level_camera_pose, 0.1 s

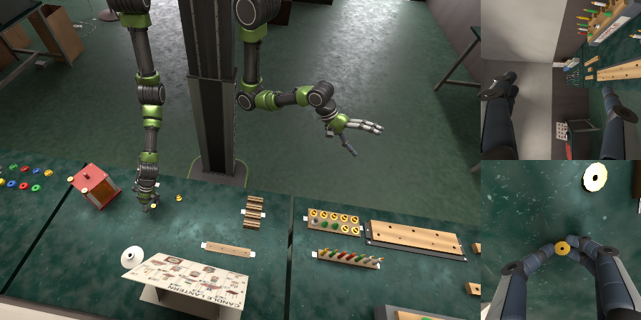R -410 1160 536, 0 100 0, 35 0 94, 16, tips 0 -17 145, 12 16 146, -12 17 146. L 462 665 561, 77 14 -62, -11 99 9, 126, tips 0 75 145, 12 -74 147, -12 -74 147. Base. Camera 1176, 2 81 58, 100 -3 0
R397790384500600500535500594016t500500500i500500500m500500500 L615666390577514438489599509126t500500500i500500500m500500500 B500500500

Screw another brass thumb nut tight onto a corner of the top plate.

R397789384500600500535500594001t500508497i500493498m500495498
